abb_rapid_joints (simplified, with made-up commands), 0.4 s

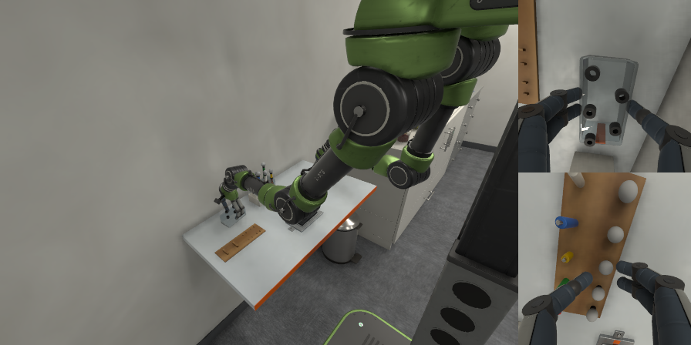R joints 19 3 96 26 -68 138, 531 -326 910, 0 1 -100, -94 -34 0, 30, tips 0 -24 145, 12 23 146, -12 23 146. L joints -8 27 59 -12 -47 -161, 693 152 888, 0 0 -100, 99 10 0, 53, tips 0 35 145, 12 -35 146, -12 -35 146. Torso joints 748. Base. Camera -68 627 1611, 65 -56 -51, -69 -72 -9
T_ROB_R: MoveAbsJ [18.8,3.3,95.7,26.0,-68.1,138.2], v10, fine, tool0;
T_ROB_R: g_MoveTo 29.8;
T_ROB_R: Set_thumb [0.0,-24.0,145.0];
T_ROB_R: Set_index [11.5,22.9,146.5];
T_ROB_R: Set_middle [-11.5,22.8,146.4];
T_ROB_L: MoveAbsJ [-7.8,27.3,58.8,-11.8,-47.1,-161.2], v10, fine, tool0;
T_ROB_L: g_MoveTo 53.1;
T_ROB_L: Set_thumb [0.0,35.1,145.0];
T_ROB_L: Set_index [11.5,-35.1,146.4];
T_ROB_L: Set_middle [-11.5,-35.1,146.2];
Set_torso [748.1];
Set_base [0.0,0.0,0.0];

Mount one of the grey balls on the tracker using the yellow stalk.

T_ROB_R: MoveAbsJ [18.9,3.0,93.1,26.8,-65.1,135.9], v40, fine, tool0;
T_ROB_R: g_MoveTo 22.0;
T_ROB_R: Set_thumb [0.0,-17.0,145.0];
T_ROB_R: Set_index [11.5,17.9,146.5];
T_ROB_R: Set_middle [-11.5,18.8,146.4];
T_ROB_L: MoveAbsJ [-7.9,26.6,61.7,-11.5,-49.3,-161.7], v30, fine, tool0;
T_ROB_L: g_MoveTo 38.1;
T_ROB_L: Set_thumb [0.0,19.6,141.8];
T_ROB_L: Set_index [11.5,-22.1,144.4];
T_ROB_L: Set_middle [-11.5,-22.1,144.2];
Set_base [0.0,-0.1,0.0];
